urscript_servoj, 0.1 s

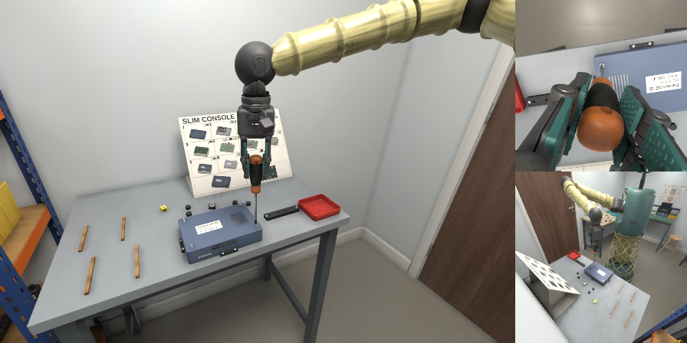R joints 125 55 51 115 104 74 -78, 665 -296 223, 0 -1 -100, 78 63 0, 31. Torso joints 664. Base. Camera 329 110 472, 57 -70 -44, -77 -63 1
servoj([2.1868, 0.9618, 0.8859, 2.0085, 1.8083, 1.2979, -1.3576])
rq_move(185)
set_torso([0.664])
set_base([0.000, 0.000, 0.0000])

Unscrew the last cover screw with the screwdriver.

servoj([2.2020, 0.9569, 0.8648, 2.0086, 1.8188, 1.2898, -0.9097])
rq_move(206)
set_torso([0.665])
set_base([0.000, 0.000, -0.0002])
